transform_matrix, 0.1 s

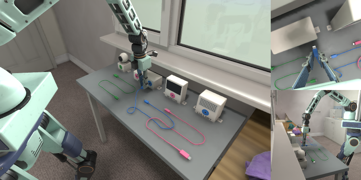R 440 398 62, 7 6 -100, 61 -79 0, 18. Base. Camera 423 -321 578, -3 79 -61, 100 0 -5
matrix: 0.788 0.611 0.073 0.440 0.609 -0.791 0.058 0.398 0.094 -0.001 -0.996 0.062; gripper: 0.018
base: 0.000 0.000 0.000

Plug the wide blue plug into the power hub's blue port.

matrix: 0.742 0.667 0.070 0.444 0.664 -0.745 0.064 0.402 0.095 -0.001 -0.996 0.060; gripper: 0.000
